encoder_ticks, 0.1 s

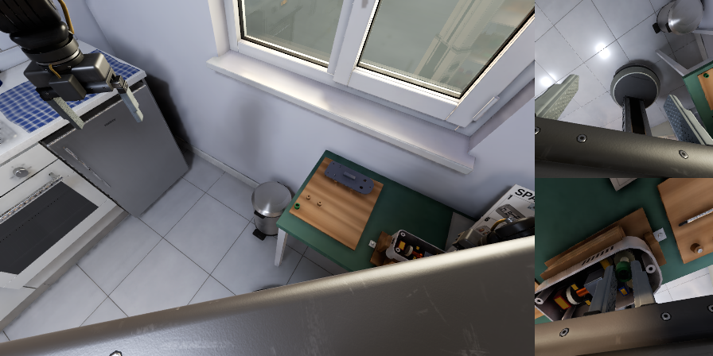R joints 61 99 -116 115 -36 -16 -24, 169 -578 133, 0 0 -100, -85 -52 0, 19. L joints 127 29 -120 100 -74 30 157, 531 252 481, 0 0 -100, 0 -100 0, 110. Torso joints 896. Base. Camera 119 -13 799, 54 -10 -84, -18 -98 0
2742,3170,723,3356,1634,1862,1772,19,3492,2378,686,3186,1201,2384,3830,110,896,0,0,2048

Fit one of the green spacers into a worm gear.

2726,3143,698,3331,1678,1861,1768,10,3491,2376,686,3185,1201,2384,3830,110,896,0,0,2048
